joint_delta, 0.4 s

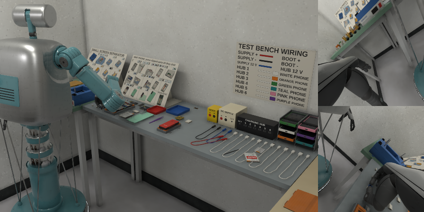R joints 19 44 -30 117 65 -68 -36, 374 -170 806, 0 0 -100, 27 96 0, 1, tips 18 35 106, 18 57 108, 7 44 68. L joints -66 -9 23 128 60 -29 -56, 80 305 720, 0 0 -100, -100 -1 0, 96, tips 15 12 123, 21 -106 124, 4 -106 125. Torso joints 296. Base. Camera -1157 -1361 1543, 83 42 -36, 45 -89 -1

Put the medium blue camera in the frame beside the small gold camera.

R509507506518507485517500t500503498i500497498m500500497 B500500500
